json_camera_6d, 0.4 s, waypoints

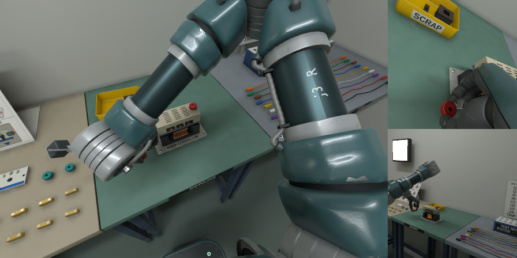R -148 71 473, 0 62 79, -1 -79 62, 9, tips 15 29 124, 15 63 126, 7 44 67, -10 40 59, -21 40 53. Base. Camera 483, 0 -62 -78
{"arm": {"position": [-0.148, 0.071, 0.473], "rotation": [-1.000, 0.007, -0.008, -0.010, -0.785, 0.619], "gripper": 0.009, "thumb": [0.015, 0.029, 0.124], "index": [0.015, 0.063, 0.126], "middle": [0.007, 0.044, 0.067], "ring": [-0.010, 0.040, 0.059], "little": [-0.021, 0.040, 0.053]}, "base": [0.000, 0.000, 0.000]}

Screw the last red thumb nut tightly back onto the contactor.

{"arm": {"position": [-0.128, 0.009, 0.458], "rotation": [-0.855, 0.406, -0.323, -0.518, -0.674, 0.526], "gripper": 0.000, "thumb": [0.017, 0.044, 0.120], "index": [0.017, 0.049, 0.121], "middle": [0.007, 0.044, 0.064], "ring": [-0.010, 0.042, 0.057], "little": [-0.021, 0.041, 0.051]}, "base": [0.000, 0.000, 0.000]}
